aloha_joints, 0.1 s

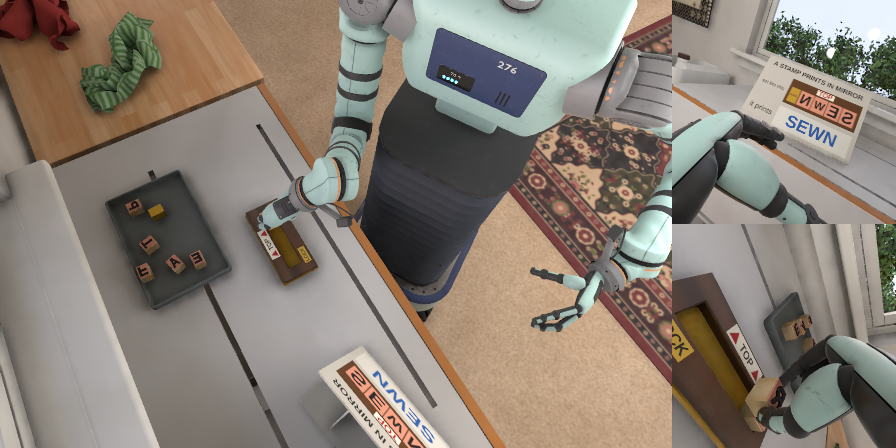R joints 21 -3 -13 119 7 -140 70, 428 -237 841, -18 -38 -91, 87 -50 4, 13, tips 13 21 104, 13 57 105, 5 36 58. L joints -33 41 11 132 108 -27 17, 328 274 882, 33 -87 -36, -94 -33 -9, 81, tips 13 10 103, 18 -89 104, 3 -89 105. Torso joints 218. Base. Camera 731 44 1673, -39 -18 -90, -50 87 4
[-0.570, 0.715, 0.185, 2.299, 1.882, -0.466, 0.303, 1.00, 0.013, 0.010, 0.103, 0.018, -0.089, 0.104, 0.003, -0.089, 0.105, 0.358, -0.051, -0.222, 2.081, 0.118, -2.450, 1.223, 0.16, 0.013, 0.021, 0.104, 0.013, 0.057, 0.105, 0.005, 0.036, 0.058, 0.218, 0.000, 0.000, 0.000]

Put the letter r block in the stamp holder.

[-0.570, 0.714, 0.185, 2.298, 1.882, -0.467, 0.302, 1.00, 0.013, 0.010, 0.103, 0.018, -0.089, 0.104, 0.003, -0.089, 0.105, 0.343, -0.012, -0.251, 2.061, 0.150, -2.443, 1.278, 0.00, 0.015, 0.037, 0.100, 0.015, 0.042, 0.100, 0.005, 0.036, 0.056, 0.218, 0.000, 0.000, 0.000]
